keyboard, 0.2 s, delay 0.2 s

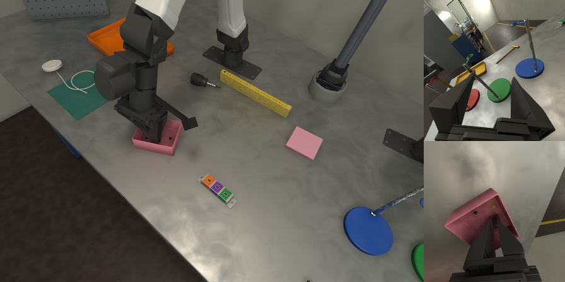R -102 514 343, -15 97 -20, -45 -25 -86, 11. L 519 400 148, -73 17 -66, -42 65 64, 75. Camera 1333, 5 83 56, 100 -7 0

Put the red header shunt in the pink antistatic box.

R> d1 r5 w2 i1 l1
